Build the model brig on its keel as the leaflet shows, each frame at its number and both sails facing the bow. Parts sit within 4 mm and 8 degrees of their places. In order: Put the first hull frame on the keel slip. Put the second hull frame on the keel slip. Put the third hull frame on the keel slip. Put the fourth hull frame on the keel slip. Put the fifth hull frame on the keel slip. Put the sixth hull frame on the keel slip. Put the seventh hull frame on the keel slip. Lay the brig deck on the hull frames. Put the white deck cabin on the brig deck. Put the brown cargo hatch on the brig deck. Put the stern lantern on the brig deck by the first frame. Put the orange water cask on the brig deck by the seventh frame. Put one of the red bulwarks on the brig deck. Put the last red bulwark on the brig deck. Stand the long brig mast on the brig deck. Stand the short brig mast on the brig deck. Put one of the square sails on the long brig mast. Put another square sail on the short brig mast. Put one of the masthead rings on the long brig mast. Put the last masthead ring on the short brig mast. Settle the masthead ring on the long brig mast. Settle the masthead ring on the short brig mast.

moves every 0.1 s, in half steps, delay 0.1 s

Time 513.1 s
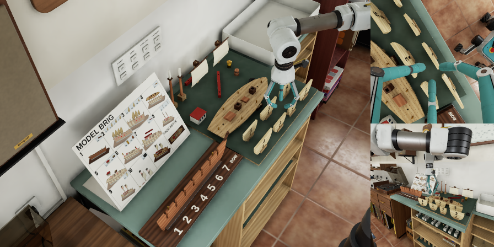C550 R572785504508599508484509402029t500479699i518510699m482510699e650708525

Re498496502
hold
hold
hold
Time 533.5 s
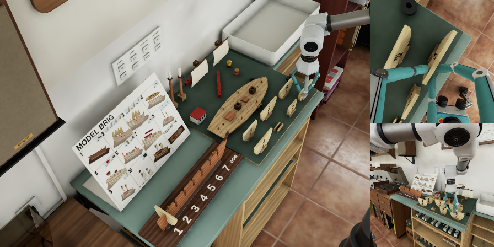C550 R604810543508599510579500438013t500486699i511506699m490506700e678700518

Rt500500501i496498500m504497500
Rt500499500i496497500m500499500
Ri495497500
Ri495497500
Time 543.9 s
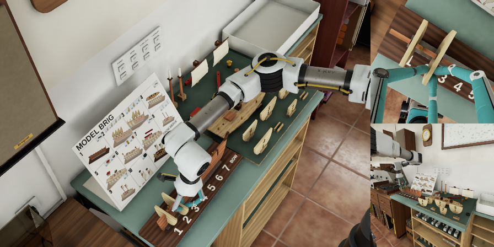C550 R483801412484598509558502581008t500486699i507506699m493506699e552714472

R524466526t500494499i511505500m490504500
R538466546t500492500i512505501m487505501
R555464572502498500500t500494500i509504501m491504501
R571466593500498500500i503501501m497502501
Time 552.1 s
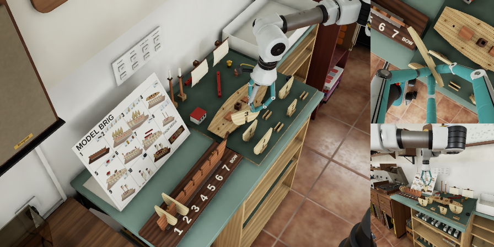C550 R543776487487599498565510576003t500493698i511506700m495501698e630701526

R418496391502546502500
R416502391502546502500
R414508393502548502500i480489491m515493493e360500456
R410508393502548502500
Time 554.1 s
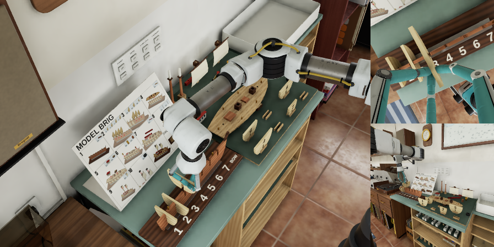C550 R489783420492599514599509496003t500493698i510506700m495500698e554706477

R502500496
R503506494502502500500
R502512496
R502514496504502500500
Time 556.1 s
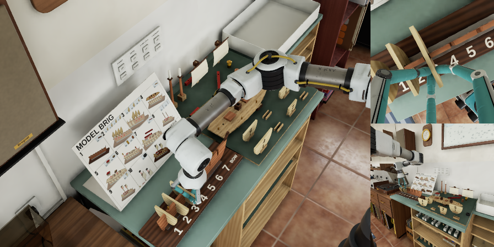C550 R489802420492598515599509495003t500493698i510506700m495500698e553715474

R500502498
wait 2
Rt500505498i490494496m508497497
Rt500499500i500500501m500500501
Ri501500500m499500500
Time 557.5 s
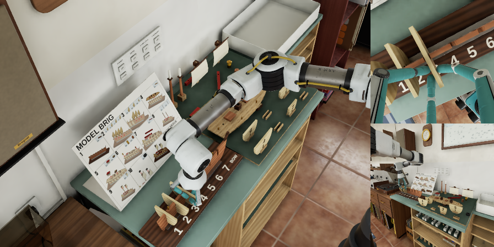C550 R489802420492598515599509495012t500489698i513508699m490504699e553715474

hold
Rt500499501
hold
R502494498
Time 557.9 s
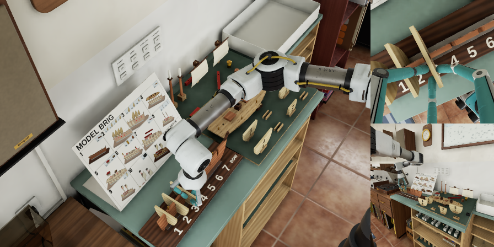C550 R489802420492598515599509495015t500486699i512508700m488507700e553715474

R502480498
R502466498
R506462503500502500500
R515464510500504500500t500498500i502500500m498501500
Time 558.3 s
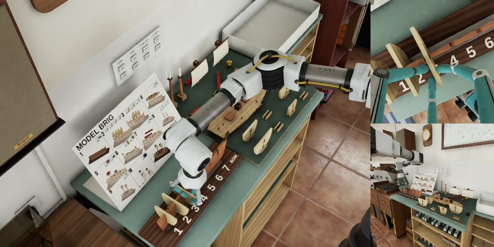C550 R489799420491598515599509495016t500486700i512508700m488507700e553713475

R536466526498510498500t500493500i506503500m494504500
R556468544498514498500
R578472566498522496500e549484577
R594482582498528496500e563486591
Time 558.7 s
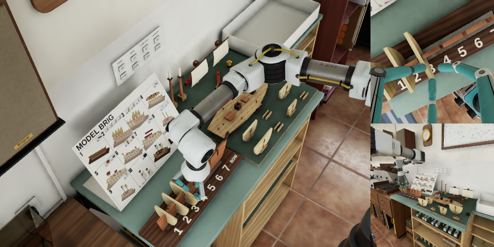C550 R494794425493599515599509489028t500479700i518510700m483510700e558711483

R604496591499534494500
R609512595497538494500
R609518595497540494500
R609520595497540494500
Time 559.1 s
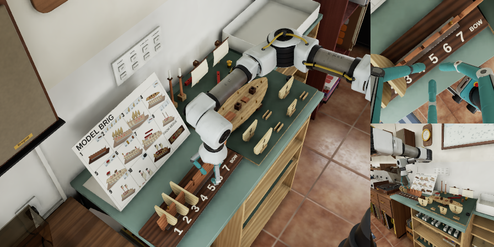C550 R509794438497599515596507474029t500479700i518511700m482511700e567710495

R609516593497540494500
R609514593497538494500
R609514595497536494500
R609514595497532494500
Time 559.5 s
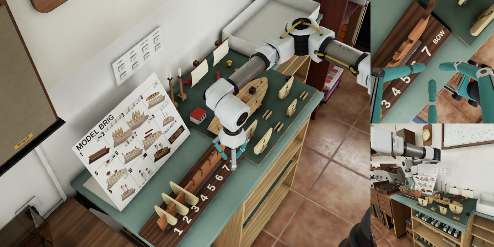C550 R527797454503599512588503453029t500479700i518511700m482511700e584712509

R607518593498524496500
R600518586498516498500e626490551
R583516573
R565512555
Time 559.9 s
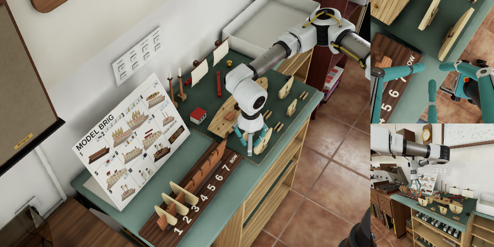C550 R544800470507599510580501440029t500479700i518511700m482511700e605712520

R539506532
hold
hold
hold
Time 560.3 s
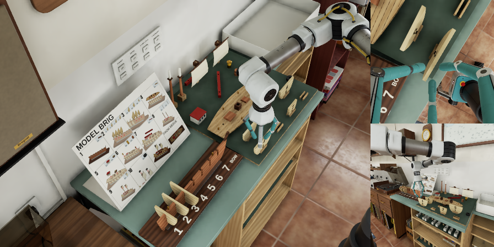C550 R553802477507599509579500439029t500479700i518511700m482511700e616711523

hold
R502506496502500498500
R504516496
R503528494
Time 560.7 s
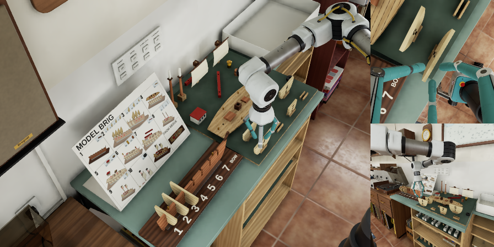C550 R553802477507599510579500439029t500479700i518511700m482511700e616711523

R502534496
R500530496
R500524498
hold
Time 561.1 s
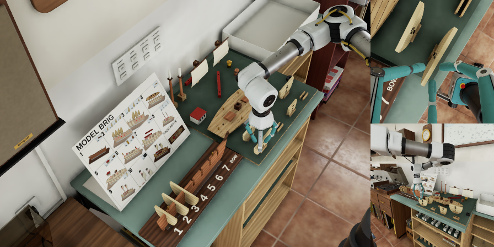C550 R553808477508599510579500439029t500479700i518511700m482511700e614713523

R502506498
hold
Rt500504500i497498500m503498500
Rt500506500i495497500m505497500
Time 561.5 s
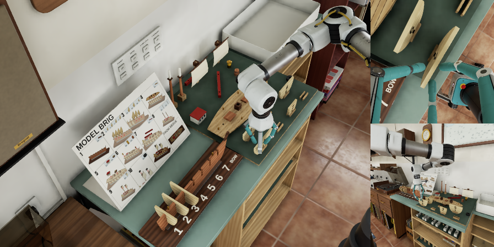C550 R553809477508599510579500439029t500479700i518510700m482511700e614714523

Rt500506500i495497500
Rt500506500i495497500m505497500
Rt500506500i495497500m505497500
Rt500506500i495497500m505497500
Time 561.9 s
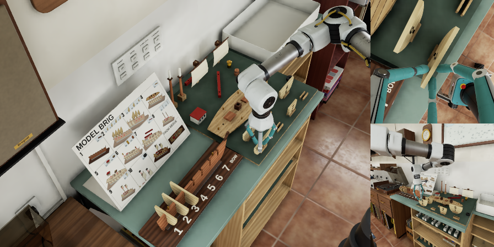C550 R553809477508599510579500439013t500488700i511507700m489507700e614714523

Rt500501499i499499499m505497499
Rm505496499
Rt500508497i493495497m505495497
Rt500514496i486491495m509493496
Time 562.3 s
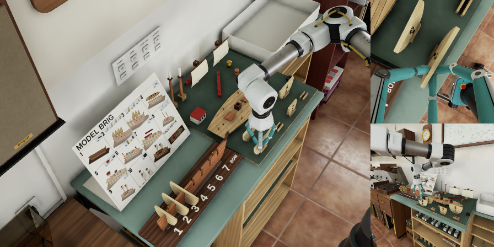C550 R553809477508599510579500439010t500487700i510506699m493505700e614714523

Rt500519494i482489493m514490493
R500492496t500517494i488489494m513489493
R500486496t500515494i490488494m513488493
R500478496i490487494
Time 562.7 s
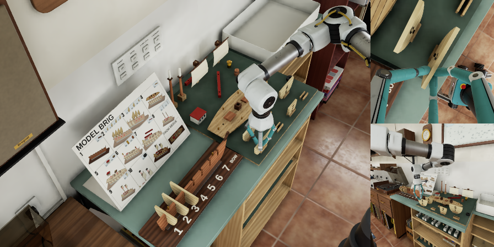C550 R553809477508599510579500439004t500490699i504506698m495506699e614714523

R502474498m512487494
R502470498
R502470498i491487494m511487494
R500476496
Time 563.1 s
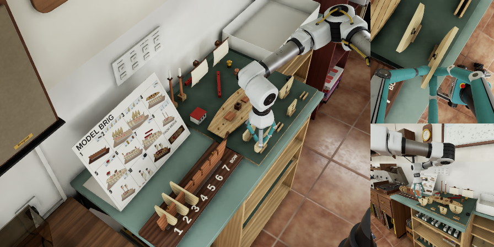C550 R553805477508599510579500439003t500489699i504505698m495505698e615712523

hold
Rm510487494
Ri492487495
R502498498t500517494i486490493m514491493
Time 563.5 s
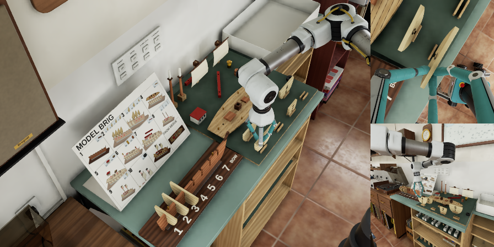C550 R553803477508599510579500439003t500489699i504504698m495504698e615712523

hold
R493492491500496500500
R478484480500486500500
R458468462502472500500
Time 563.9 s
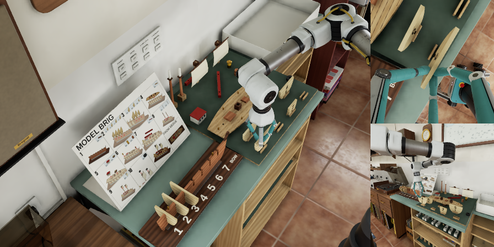C550 R552802476508599510580500440003t500490699i504505698m495505698e614712523

R441454442502456500500
R431442427502442500500e416482474
R428436418502430500500e409474467
R430436417502424500500e413470465
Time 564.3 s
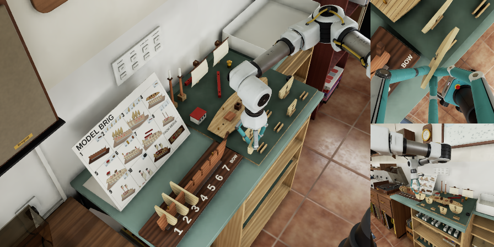C550 R543796468505599512592500461003t500490699i504505698m495505698e604711520

R432438417502420502500
R434442419502418502500
R433446421502418502500
R431450425502420502500
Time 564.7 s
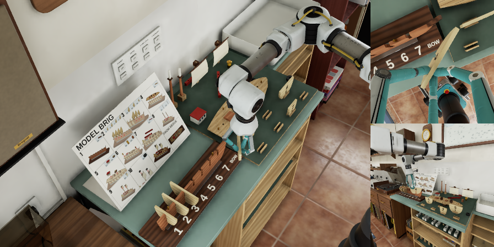C550 R530785454497599514599501511003t500490699i504505698m495505698e587705512

R426456430502422502500
R420468434502424504500
R410482435500424504500
R404496438500426504500
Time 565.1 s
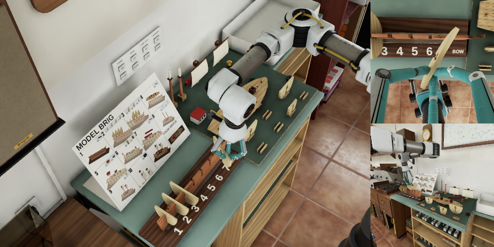C550 R516780443491599512586502552003t500490699i504505698m495505698e576702504

R399506442500432502500
R410512451502444502500
R428514461500458502500
R450510473500472502500
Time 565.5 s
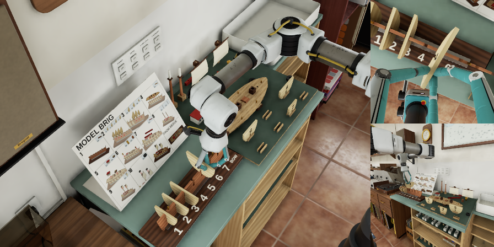C550 R502781435487599509565502576003t500490699i504505698m495505698e569703497

hold
R491500493
R498498496500498502500
hold
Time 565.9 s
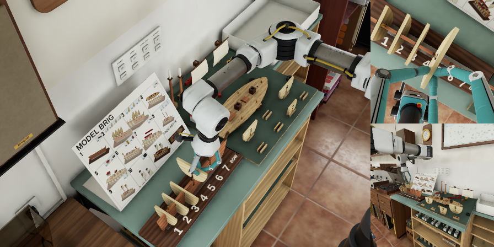C550 R497782432486599507558502581003t500490699i504505698m495505698e566704494

hold
R503500494504500504500
R503502492505500507500
R503506492
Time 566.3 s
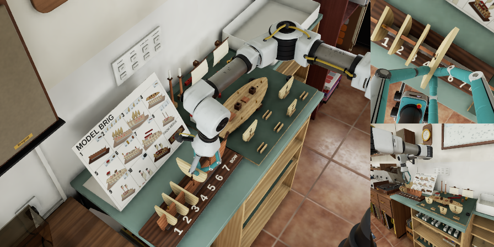C550 R497783432484598508558503582003t500490699i504505698m495505698e566704494

R503508494
R502512496
R502512498
R502512498
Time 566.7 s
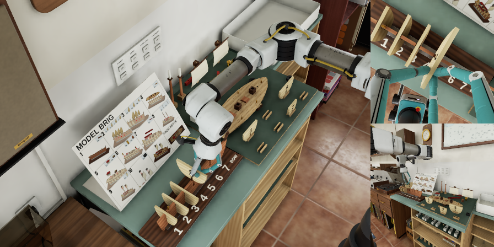C550 R497784432483598509558503582003t500490699i504505698m495505698e565704494

R502510498
R502512498e500498500
R500514496e500500500
R500520496i487489493m513489493e500504500
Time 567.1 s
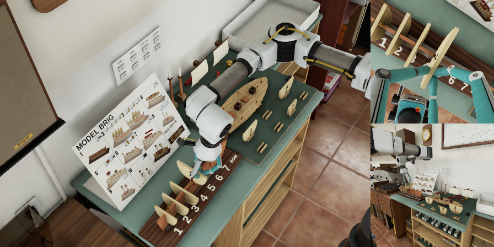C550 R497787432483598509558502582003t500490699i504505698m495505698e565705494

R500528496e500518498
R502542498
R502552498
R502554498
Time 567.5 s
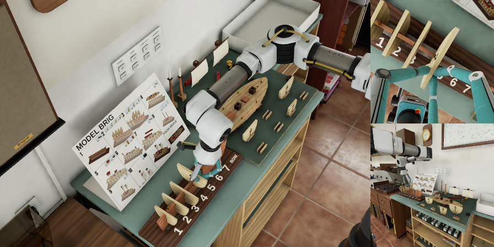C550 R497792432483598509558503582003t500489699i504505698m495505698e565707493

R500548498
R500536496
R500524496
R502516496
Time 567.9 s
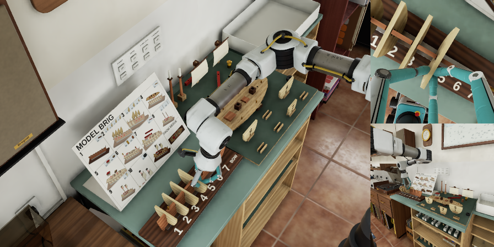C550 R497800432483598509558502582003t500490699i504505698m495505698e565712492

R502512498
R502508498
R500506498
hold
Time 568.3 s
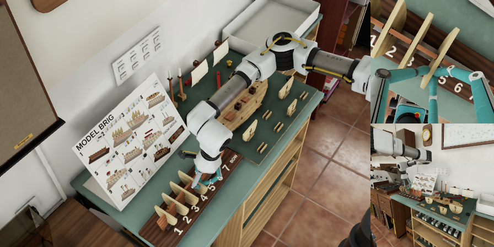C550 R497802432483598509558503582003t500489699i504505698m495505698e565713492

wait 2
Rt500512496i490491495m510492495
Rt500504499i497497499m503497499
Rt500499500i501500500m499500500
Rt500499500i501501500m499500500
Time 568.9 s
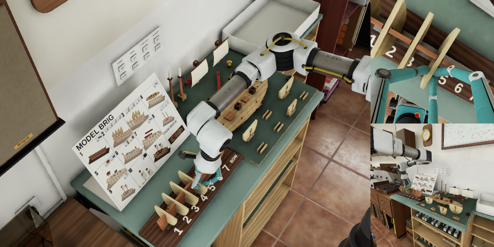C550 R497802432483598509558503582005t500489700i504506698m494506699e565713492

Rt500499500i502501500m499501500
Rt500498500i502501500m498501500
R502498496i502501500
hold
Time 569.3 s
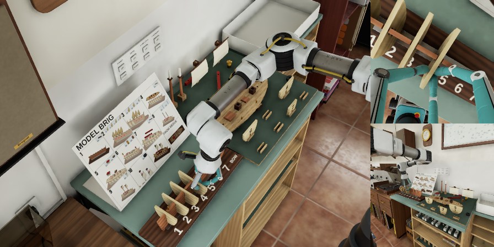C550 R497802432483598509558503582010t500486700i506507698m492507699e565713492

Ri503500500m497500500
Ri504500501
Ri504500501m497500501
hold
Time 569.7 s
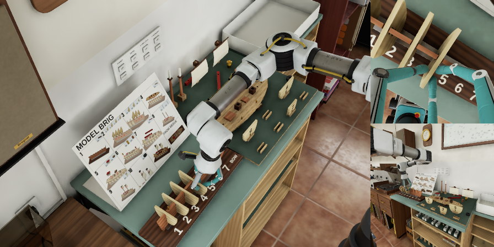C550 R497802432483598509558503582015t500485700i511508699m489507699e565713492

hold
R500482498i501500500m499500500
R502466498
R504460502
R511464507500498500500t500498500i503501500m498501500
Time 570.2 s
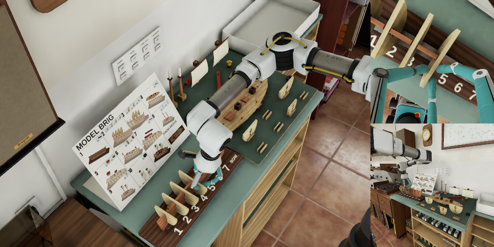C550 R497800432483598509558503582016t500485700i512508699m488507700e565711493

R522466524t500494500i506503500m494503500
R536466544500496500500m495503500
R558466568498494500500
R574470586498492498500
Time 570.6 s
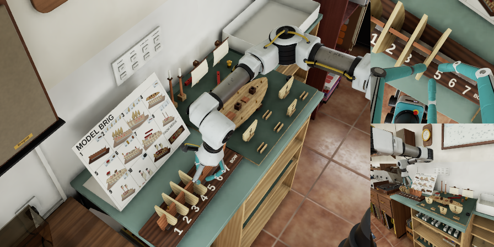C550 R500795435482598509557503582027t500480700i517510699m483510700e568709496

R585476599498490498500
R588484605498490498500
R590492607496488498500
R590498607496488498500e636492572
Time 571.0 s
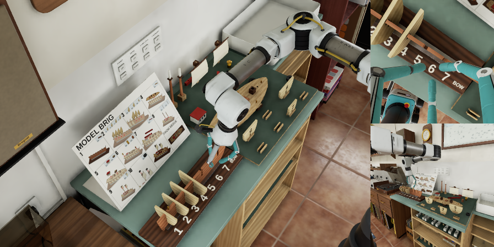C550 R514791453482598506552504585029t500479700i518511699m482510700e590706513

R590502607496488496500e637492562
R588504607498488496500e639490554
R588508607498486496500e640492544
R586510607496486498500
